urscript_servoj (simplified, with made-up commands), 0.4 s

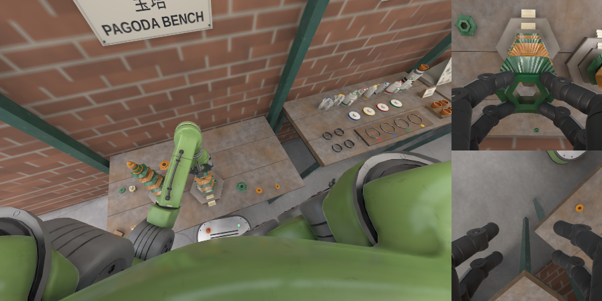R joints 74 -43 84 72 119 149 -10, 167 -506 317, 0 0 -100, 58 81 0, 57, tips 18 -37 146, 18 36 147, -18 36 146, -18 -36 147. L joints -25 -45 87 70 59 -146 3, 371 61 320, 0 0 -100, -16 99 0, 25, tips 19 20 146, 18 -20 145, -18 -20 145, -18 21 145. Torso joints 821. Base. Camera 96 -15 951, 48 -7 -87, -15 -99 0
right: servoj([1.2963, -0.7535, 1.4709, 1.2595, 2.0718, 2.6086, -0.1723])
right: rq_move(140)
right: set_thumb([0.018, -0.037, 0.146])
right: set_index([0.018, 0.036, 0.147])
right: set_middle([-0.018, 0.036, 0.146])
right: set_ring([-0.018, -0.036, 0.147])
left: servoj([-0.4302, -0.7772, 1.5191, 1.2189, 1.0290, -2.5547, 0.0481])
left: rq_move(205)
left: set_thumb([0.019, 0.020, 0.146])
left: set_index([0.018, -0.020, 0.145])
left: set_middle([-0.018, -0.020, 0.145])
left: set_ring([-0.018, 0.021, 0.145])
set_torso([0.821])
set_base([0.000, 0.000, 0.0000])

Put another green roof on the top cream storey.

right: rq_move(139)
right: set_middle([-0.018, 0.037, 0.147])
right: set_ring([-0.018, -0.037, 0.147])
left: servoj([-0.4287, -0.7436, 1.4366, 1.2383, 0.9773, -2.4899, -0.0045])
left: rq_move(235)
left: set_thumb([0.018, 0.003, 0.139])
left: set_index([0.018, 0.005, 0.135])
left: set_middle([-0.018, 0.004, 0.135])
left: set_ring([-0.018, -0.005, 0.135])
set_base([0.000, 0.001, 0.0003])
